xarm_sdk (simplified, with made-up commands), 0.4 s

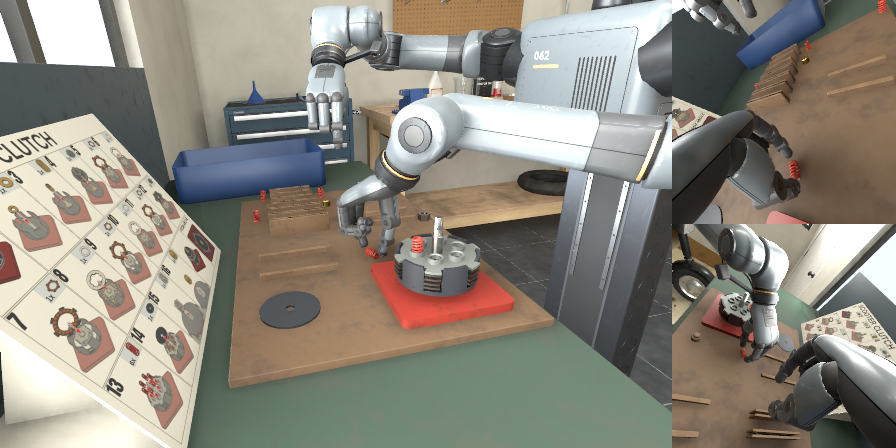R 575 -115 186, 0 0 -100, 55 84 0, 12, tips 17 27 124, 25 67 125, 6 44 75, -13 40 67. L 585 36 38, 0 0 -100, -43 90 0, 15, tips 17 -24 124, 25 -68 125, 6 -44 75, -13 -40 67. Base. Camera 849 541 310, -35 -86 -38, -92 40 -6
right.set_servo_cartesian([574.8, -114.6, 185.9, -179.8, 0.2, 146.8])
right.set_gripper_position(107)
right.move_thumb(16.5, 26.5, 123.9)
right.move_index(25.3, 66.6, 124.8)
right.move_middle(5.6, 43.6, 74.5)
right.move_ring(-13.1, 40.1, 66.9)
left.set_servo_cartesian([585.1, 35.9, 38.0, 179.9, -0.1, -154.2])
left.set_gripper_position(134)
left.move_thumb(16.7, -24.4, 123.6)
left.move_index(25.5, -68.4, 125.1)
left.move_middle(5.6, -43.7, 74.9)
left.move_ring(-13.1, -40.3, 66.5)
base.move(0.0, 0.0, 0.0)

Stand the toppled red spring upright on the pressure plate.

right.set_servo_cartesian([574.9, -114.6, 185.8, -179.8, 0.2, 146.8])
right.set_gripper_position(108)
right.move_thumb(16.6, 26.4, 123.9)
right.move_index(25.5, 66.7, 124.9)
right.move_middle(5.6, 43.7, 75.0)
right.move_ring(-13.1, 40.2, 67.1)
left.set_servo_cartesian([585.6, 36.4, 28.5, 180.4, 0.2, -154.7])
left.set_gripper_position(139)
left.move_thumb(16.4, -24.4, 124.2)
left.move_index(25.1, -68.6, 125.1)
left.move_middle(5.6, -43.7, 75.0)
left.move_ring(-13.1, -40.2, 65.8)
